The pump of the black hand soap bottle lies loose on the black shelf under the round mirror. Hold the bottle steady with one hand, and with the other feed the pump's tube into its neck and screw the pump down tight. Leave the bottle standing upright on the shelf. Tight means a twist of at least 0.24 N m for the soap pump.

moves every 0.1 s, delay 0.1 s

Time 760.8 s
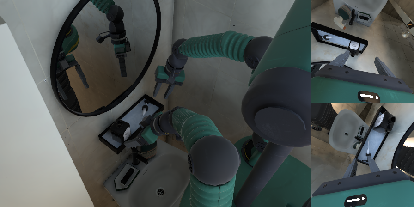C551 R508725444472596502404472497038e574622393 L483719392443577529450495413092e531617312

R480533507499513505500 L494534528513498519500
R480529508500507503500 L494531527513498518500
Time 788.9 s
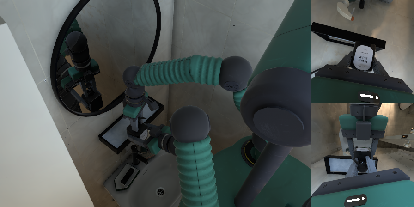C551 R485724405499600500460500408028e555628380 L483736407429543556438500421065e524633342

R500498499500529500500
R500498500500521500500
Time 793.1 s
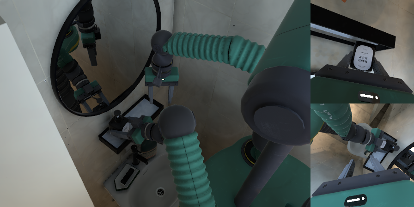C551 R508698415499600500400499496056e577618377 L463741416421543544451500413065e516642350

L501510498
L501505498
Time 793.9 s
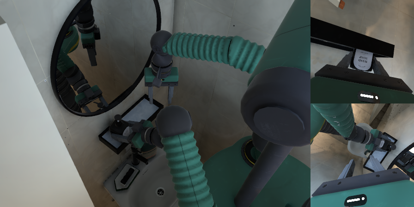C551 R508698415499600500400499496056e576618377 L463747416421543544451500413065e515646353

hold
hold
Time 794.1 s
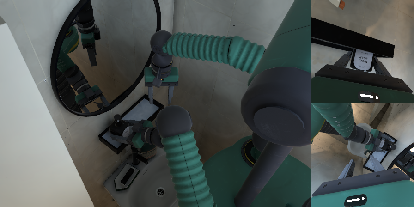C551 R508698415499600500400499496056e576618377 L463747416421543544451500413084e515646353

hold
L503496496
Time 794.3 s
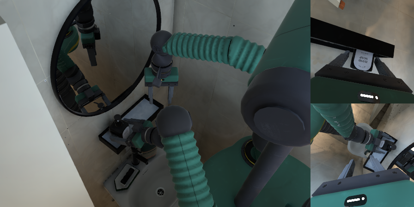C551 R508698415499600500400499496056e576618377 L463747416421543544451500413092e515646353

L509493493
L519486489
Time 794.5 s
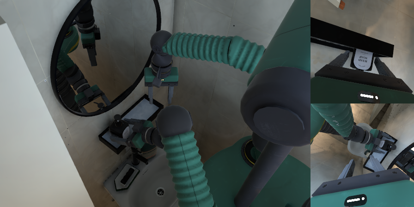C551 R507698415499600500400499496056e576618377 L464746416421543544451500413092e515646353

L528479483
L531478481
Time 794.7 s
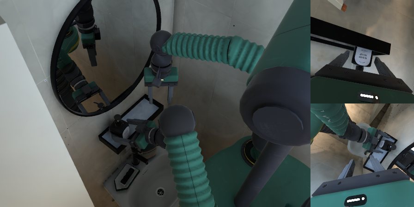C551 R507698415499600500400500496056e576618377 L469743413421543544451500413092e517643352

L528480483
R501498499 L520486489
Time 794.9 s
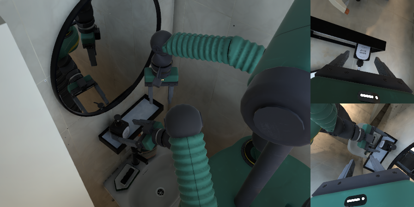C551 R508698414499600500400499496056e576618377 L475739409421543545451500413092e521639348

L510493494
hold
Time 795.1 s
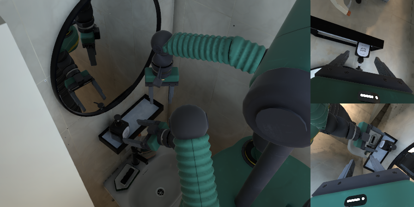C551 R508698414499600500400499496056e576618377 L479737407421543545451500413092e523636346

hold
L500498499
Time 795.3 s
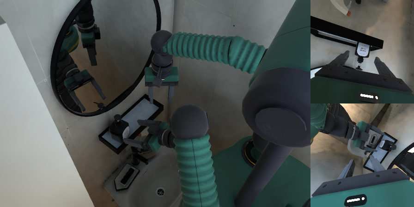C551 R508698415499600500400499496056e576619377 L479736407421543544451500413092e523636346

hold
hold
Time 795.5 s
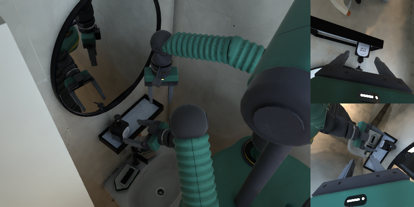C551 R507698415499600500400499496056e576619377 L479737408421543544451500413092e523636346

hold
hold
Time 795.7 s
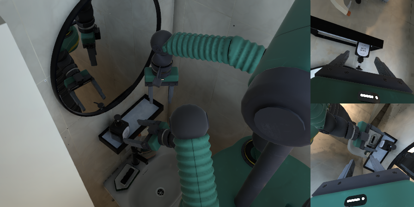C551 R508698415499600500400499496056e576618377 L479736407421543544451500413092e523636346

hold
hold
hold
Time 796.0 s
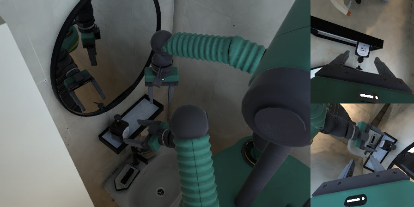C551 R508698415499600500400499496056e576618377 L479736407421543544451500413092e523636346

hold
hold
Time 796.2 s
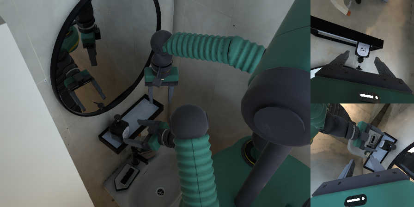C551 R508698415499600500400499496056e576618377 L479736407421543544451500413092e523636346

hold
hold
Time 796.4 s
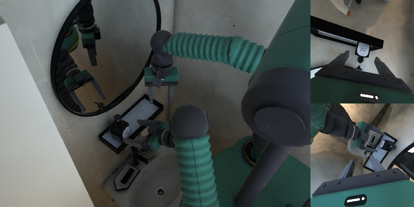C551 R508698415499600500400499496056e576618377 L479736407421543544451500413092e523636346

hold
hold
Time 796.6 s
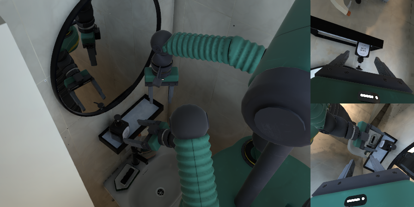C551 R508698415499600500400499496056e576618377 L479736407421543544451500413092e523636346

hold
hold
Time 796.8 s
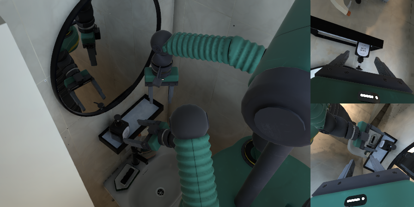C551 R508698415499600500400499496056e576618377 L479736407421543544451500413092e523636346

done
